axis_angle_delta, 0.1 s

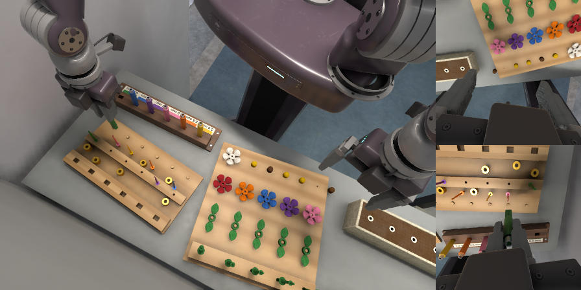R 429 -151 168, 0 1 -100, 41 -91 -1, 14. L 209 313 246, 0 0 -100, 0 -100 0, 94. Base. Camera 499 199 663, -36 -23 -91, -70 71 10

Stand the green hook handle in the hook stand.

right position: -3.8 -5.3 -1.7; rotation: -0.40 0.20 0.89 1.7; gripper: 0.0
left position: 0.0 0.0 0.0; rotation: 0.62 -0.77 0.11 0.1
base: 0.0 0.0 0.0
